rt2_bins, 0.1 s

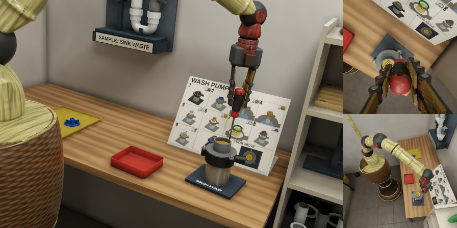R 544 -531 292, 0 0 -100, 52 -85 0, 30. Base. Camera -635 -738 666, 88 32 -36, 38 -92 11

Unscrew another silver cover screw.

0 128 128 128 128 128 172 214 128 128 128
